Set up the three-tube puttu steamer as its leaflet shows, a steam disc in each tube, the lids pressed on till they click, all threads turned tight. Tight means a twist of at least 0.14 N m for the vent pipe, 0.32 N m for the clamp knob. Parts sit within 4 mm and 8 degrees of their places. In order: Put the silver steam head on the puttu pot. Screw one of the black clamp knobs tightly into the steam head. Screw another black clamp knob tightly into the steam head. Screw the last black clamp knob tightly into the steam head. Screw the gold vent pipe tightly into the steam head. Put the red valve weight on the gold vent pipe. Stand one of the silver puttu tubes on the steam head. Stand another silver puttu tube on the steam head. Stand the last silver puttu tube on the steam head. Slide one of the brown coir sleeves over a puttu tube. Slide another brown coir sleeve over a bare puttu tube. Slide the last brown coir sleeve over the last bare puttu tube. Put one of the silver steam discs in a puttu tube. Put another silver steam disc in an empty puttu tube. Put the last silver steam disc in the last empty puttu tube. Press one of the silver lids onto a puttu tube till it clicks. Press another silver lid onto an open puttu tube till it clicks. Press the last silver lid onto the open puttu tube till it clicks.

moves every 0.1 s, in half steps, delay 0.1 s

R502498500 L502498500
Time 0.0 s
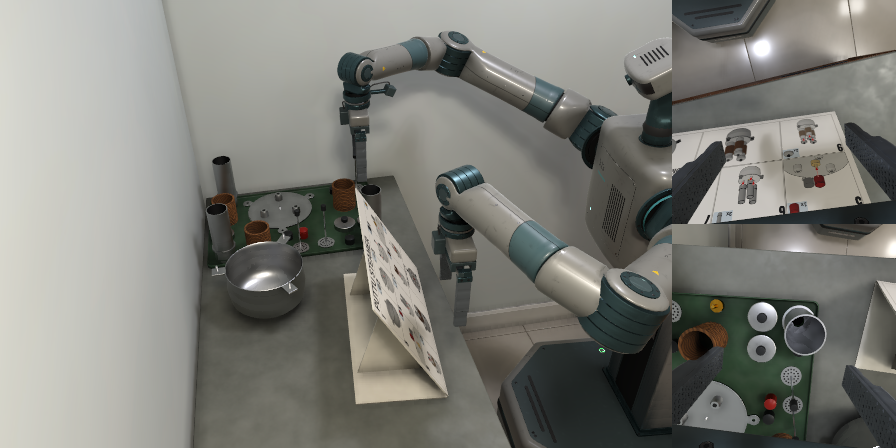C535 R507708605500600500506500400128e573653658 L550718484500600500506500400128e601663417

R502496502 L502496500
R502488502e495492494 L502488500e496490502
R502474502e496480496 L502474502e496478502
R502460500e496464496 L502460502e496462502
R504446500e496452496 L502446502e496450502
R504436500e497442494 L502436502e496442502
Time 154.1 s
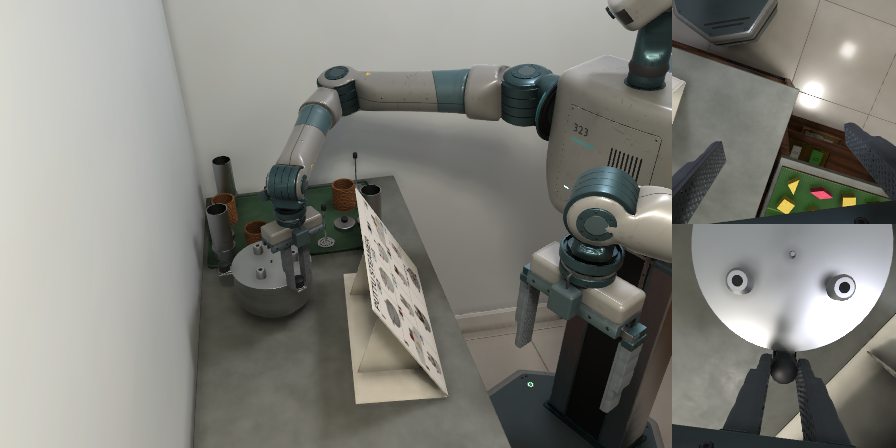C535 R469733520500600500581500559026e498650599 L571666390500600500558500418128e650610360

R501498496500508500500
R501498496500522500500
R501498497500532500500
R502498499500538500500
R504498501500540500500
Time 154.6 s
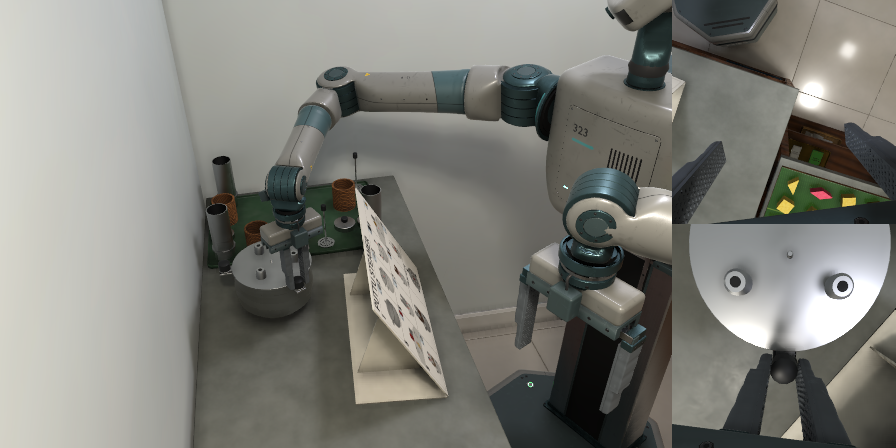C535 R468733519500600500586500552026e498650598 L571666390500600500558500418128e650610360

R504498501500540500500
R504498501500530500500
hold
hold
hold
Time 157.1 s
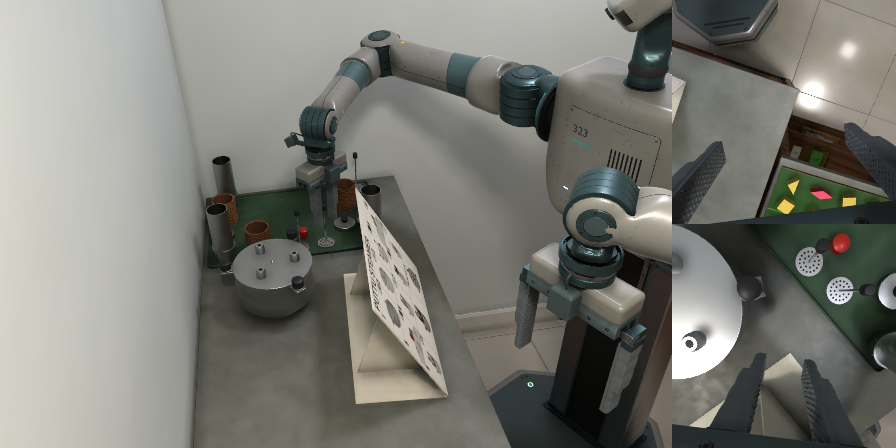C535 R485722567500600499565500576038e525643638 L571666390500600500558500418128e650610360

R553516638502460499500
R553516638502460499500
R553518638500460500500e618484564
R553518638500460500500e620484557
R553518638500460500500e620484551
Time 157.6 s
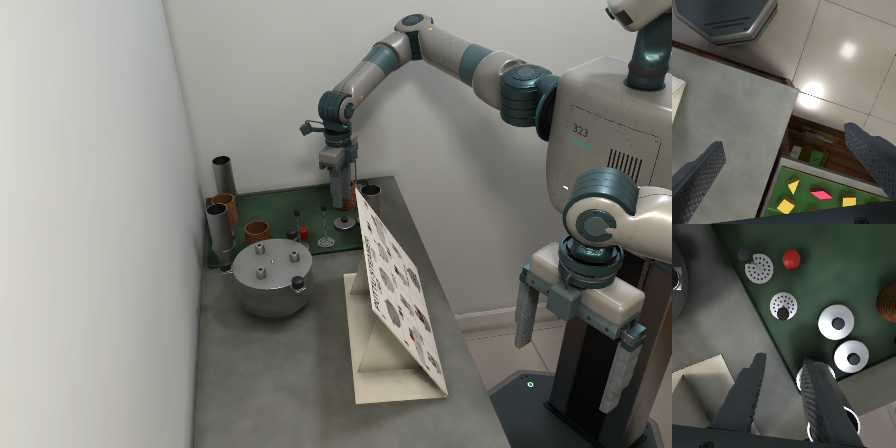C535 R495726594500600500542500591038e549639655 L571666390500600500558500418128e649610360

R553518638500460500500e618482543
R553522638502460499500e609484533
R554528636502458499500
R551542633502458499500
R549554625500458500500
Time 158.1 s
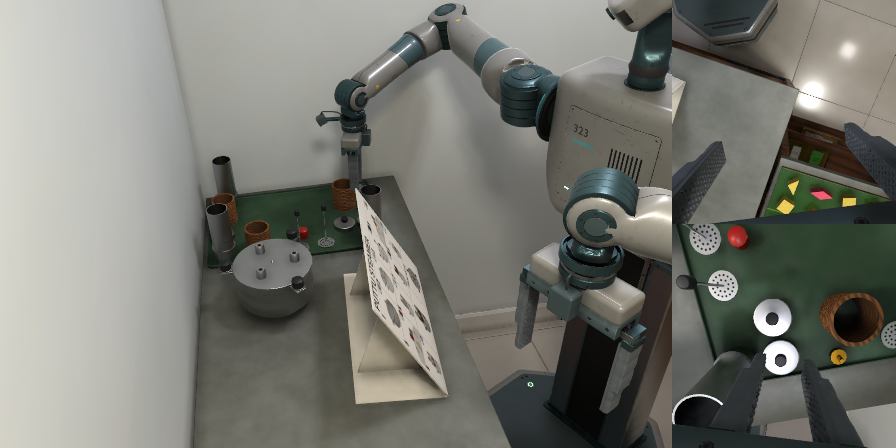C535 R505731622501600500516500599038e572636663 L571667390500600500558500418128e649610360

R542574608500460500500e549498510
R535586587501464502500e525508505
R524582557501472502500e503516501
R514568533503480501500e489514499
R506540513e489510499
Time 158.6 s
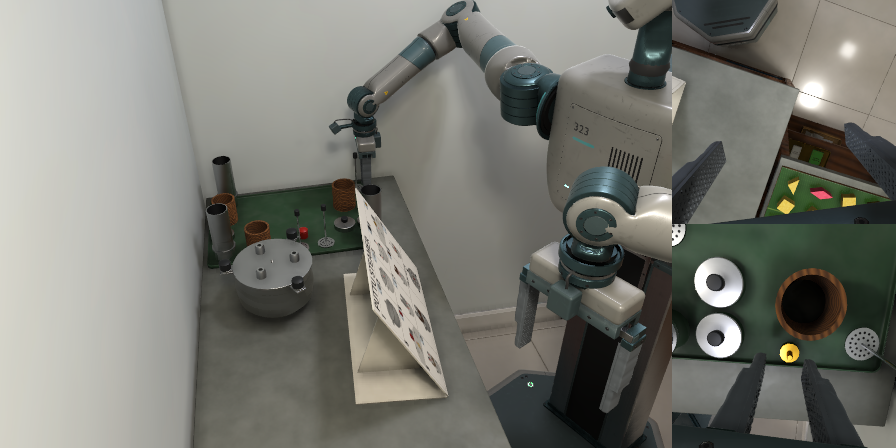C535 R512744639501600499493501600038e581635665 L571666390500600500558500418128e649610360

R503518503e491506499
R504504501500498500500
hold
hold
hold
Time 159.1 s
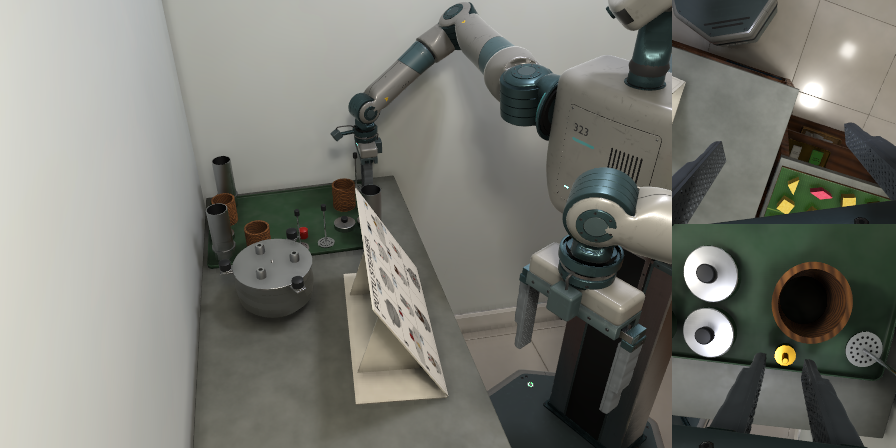C535 R513750641501600500488500599038e580637665 L571666390500600500558500418128e649610360

hold
R500516500
R500532500
R500548500
R503552501
R502546499e478518496
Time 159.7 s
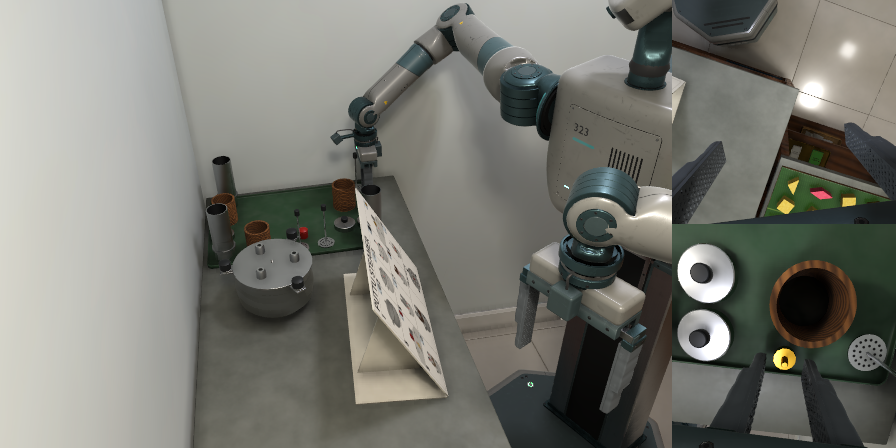C535 R512754641501600500488500599038e578638664 L571666390500600500558500418128e649610360

R503536501501500502500
R502522499
R502510499501500502461
hold
hold
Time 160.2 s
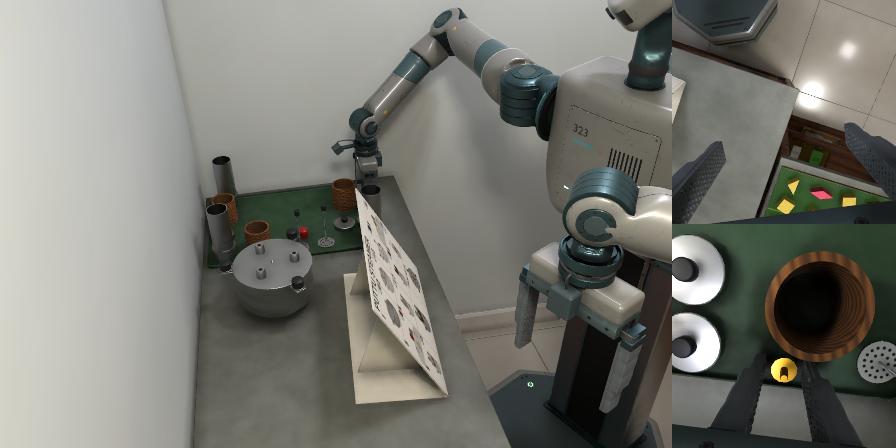C535 R512761641500600500488500599025e574640664 L571666390500600500558500418128e649610360

hold
R502494499500498500500
R502474499500494500500
R501446496500482500500
R497410482500454500500e526474504
R489384466500424500500e524470503
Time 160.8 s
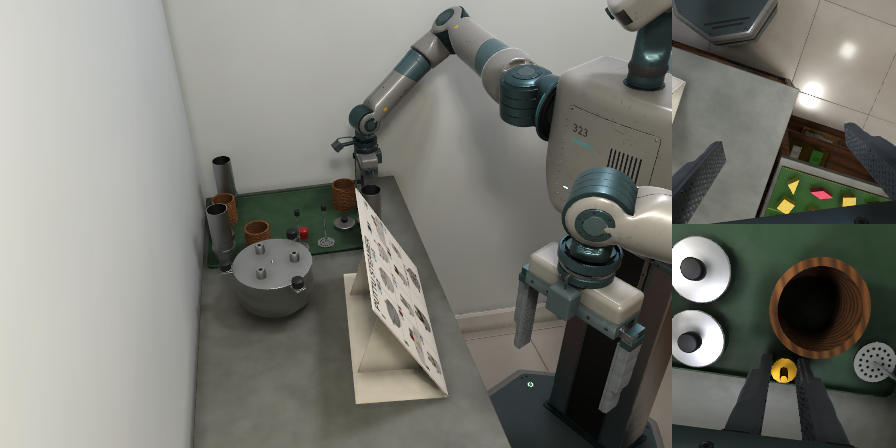C535 R512757641500600500483500598025e576639664 L570666390500600500558500418128e649610360

R479380439500400500500e506470500
R468388416500390500500e475478493
R458410392500386500500e448490489
R452430377499384498500e421502482
R449450367499384498500e403512476
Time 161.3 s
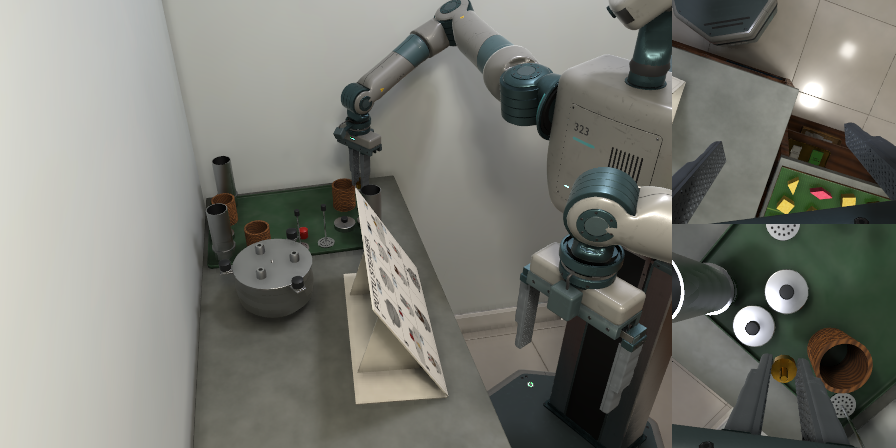C535 R506736627500600500425500566025e576634664 L571666390500600500558500418128e649610360

R445462362500384500500e392516468
R442470361500384500500e383520461
R439472362500384500500e376524450
R433472364500384500500e374526443
R427474366498384501500e372526433
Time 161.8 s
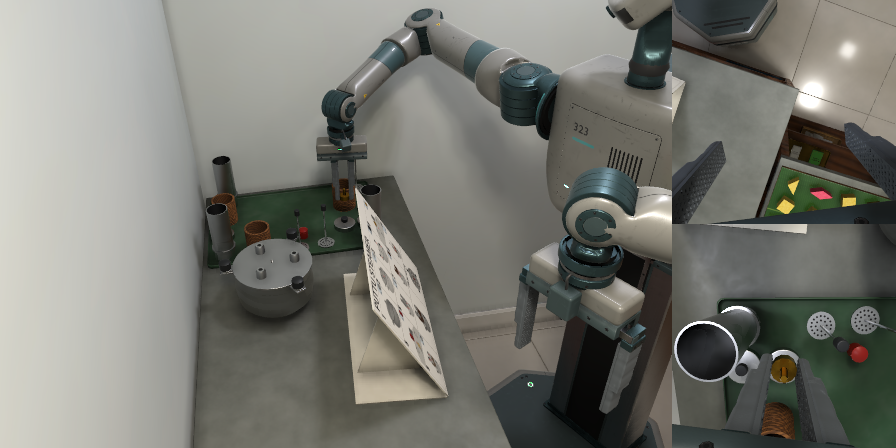C535 R495729601500600501400500493025e556637658 L571666390500600500558500418128e649610360

R424474369498386501500e375526426
R421474372498386501500
R417474375500386500500
R412474377501384502500
R410474377501384502500
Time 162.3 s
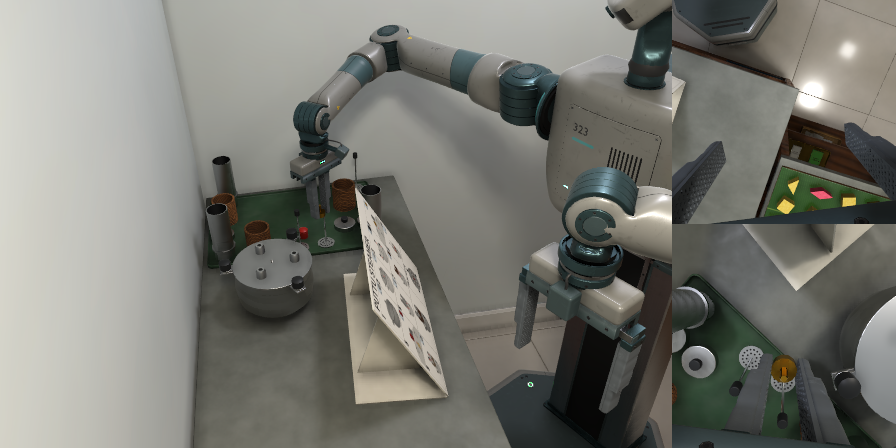C535 R479725575501600500434501425025e532642644 L570666390500600500558500418128e649610360

R408474380499384503500
R407478380498384501500
R406484385498384501500
R411506394501390502500e417512381
R423526407501398502500
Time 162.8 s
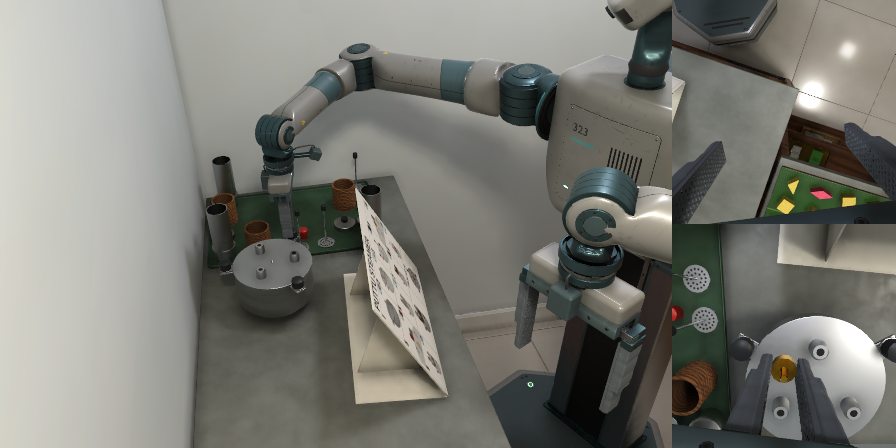C535 R460721552501600500508499400025e511645623 L571666390500600500558500418128e649610360

R447542437501424504500
R472544465499452504500
R490534488
R499518498499492503500
hold
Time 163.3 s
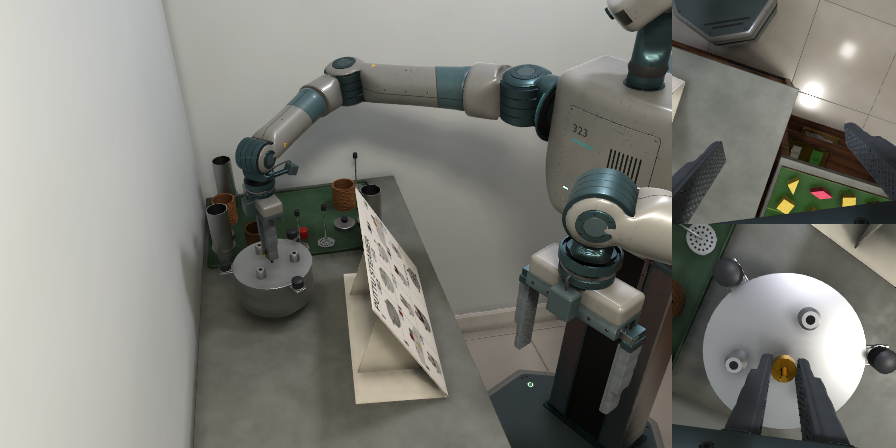C535 R451728542500600500548500412025e503648609 L571666390500600500558500418128e650610360

hold
hold
hold
R504498501
R507498502
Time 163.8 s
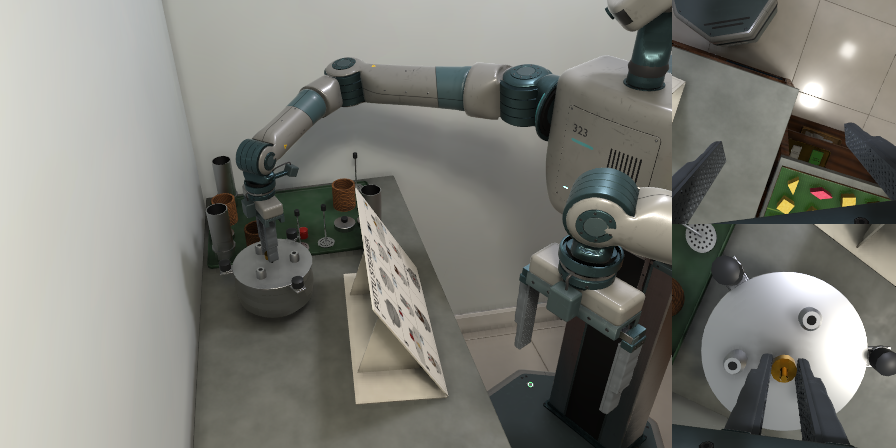C535 R451729541500600500548500412025e503649609 L571666390500600500558500418128e650610360

R507502502
R504506501
R504510499
R502512499
R502512499
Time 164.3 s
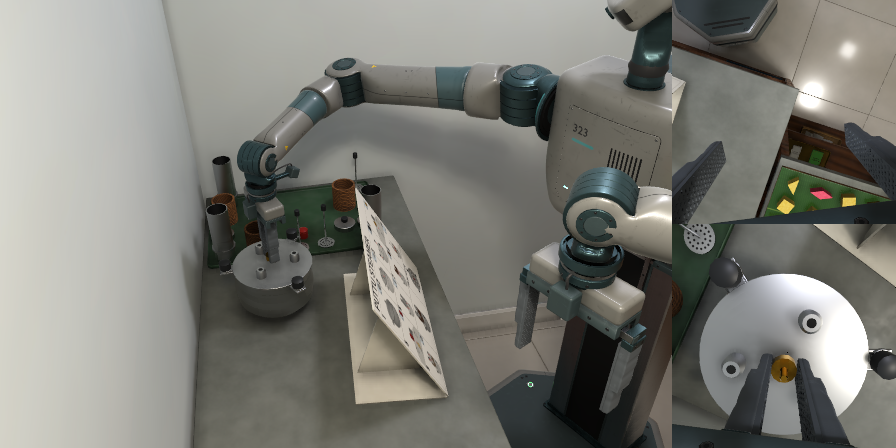C535 R451731542500600500548500412025e503649609 L571666390500600500558500418128e650610360

R503512501
R504510501
hold
R502504499
hold
hold
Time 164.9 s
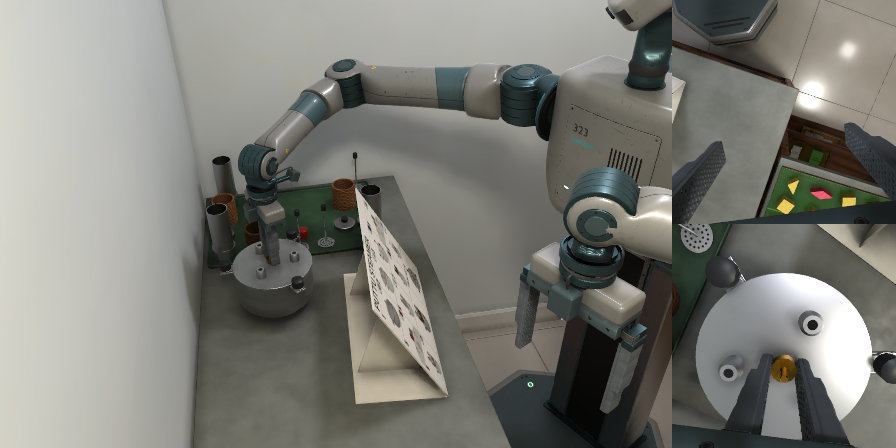C535 R452732542500600500548500412025e503650609 L571666390500600500558500418128e650610360

R502498499
hold
hold
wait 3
R502498499500546500500
R502498499500594500500
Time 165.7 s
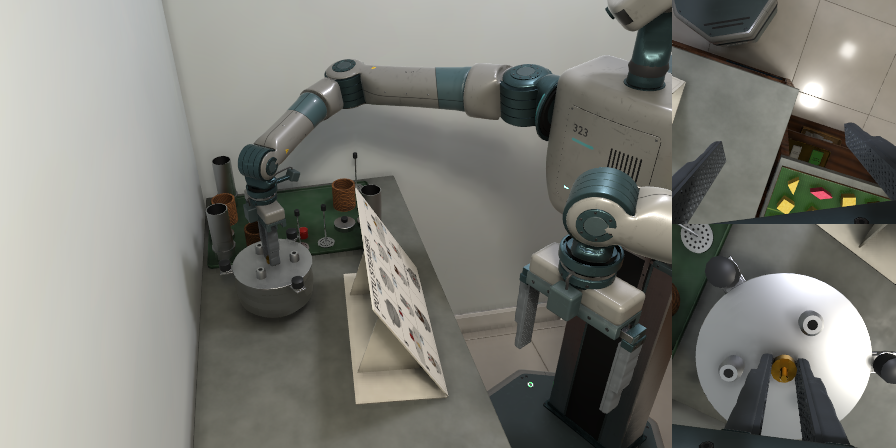C535 R452732542500600500548500412025e503650609 L571666390500600500558500418128e650610360

R502498499500634500500
R502498499500650500500
R502498499500654500500
R502498499500656500500e495502491
R502498499500658500500
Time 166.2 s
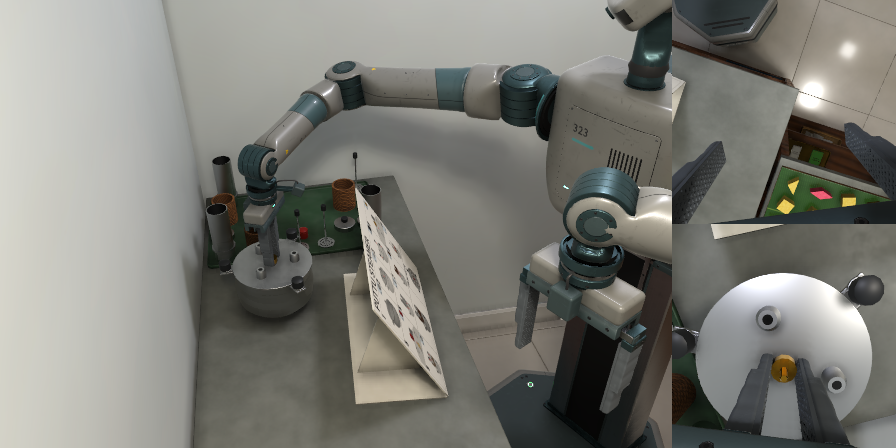C535 R452733541500600500461500408025e503651609 L571666390500600500558500418128e650610360

R502498499500658500500
R502498499500658500500
R503498501500658500500e496498493
R503498501500640500500
R503498501500610500500
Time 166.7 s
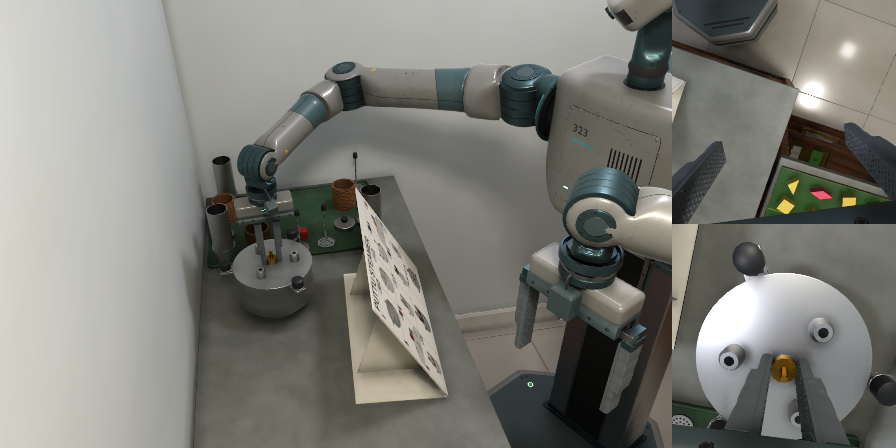C535 R451733541500600500401500490025e503651608 L571666390500600500558500418128e650610360

R503498501500580500500
R503498501500562500500
R503498501500554500500
R503498501500552500500
R503498501500558500500
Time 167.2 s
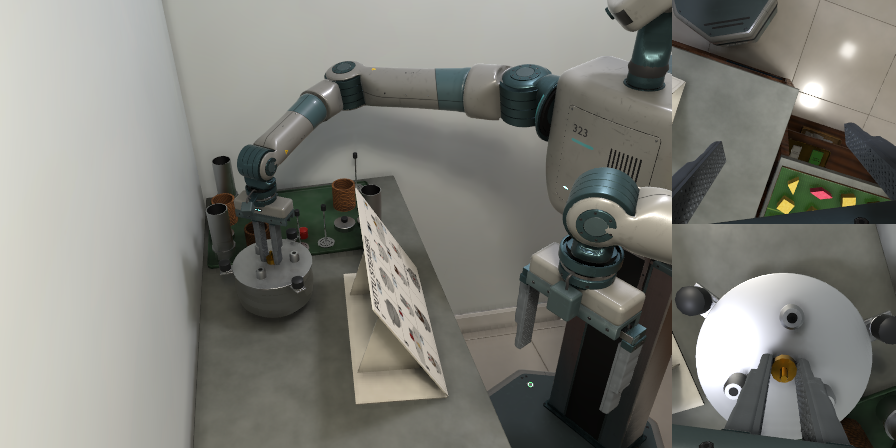C535 R451733541500600500409500542025e503651608 L571666390500600500558500418128e650610360

R503498501500586500500
R503498501500616500500
R503498501500640500500
R503498501500648500500
R503498501500628500500e495502491
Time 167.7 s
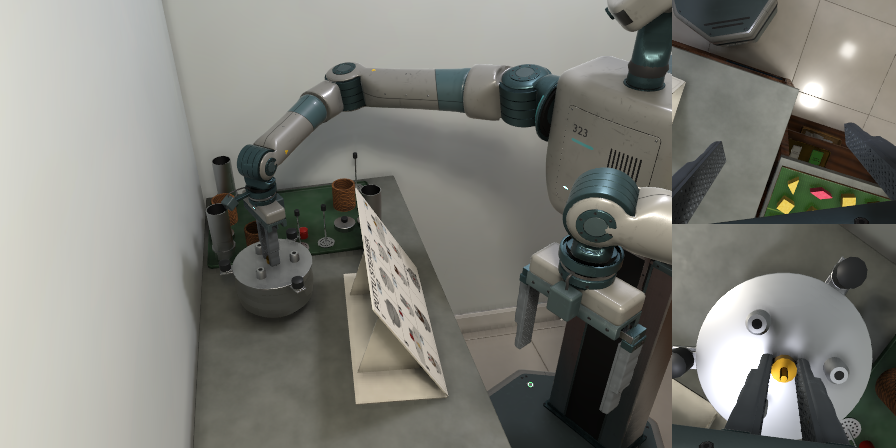C535 R451733541500600500456500590025e503652608 L571666390500600500558500418128e650610360

R504498501500598500500
R504498501500572500500
R504498501500558500500
R504498501500552500500
R504498501500550500500
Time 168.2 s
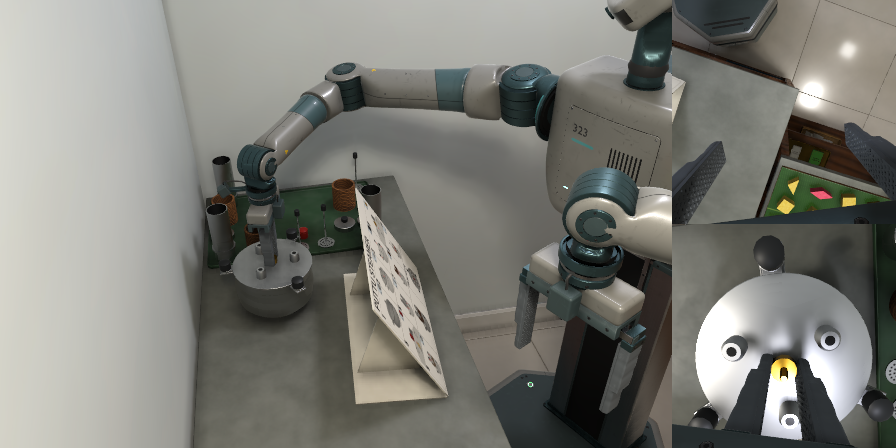C535 R451733542500600500517500599025e503652609 L571666390500600500558500418128e650610360

R504498501500568500500
R504498501500598500500
R504498501500628500500e496498493
R504498501500646500500
R504498501500654500500
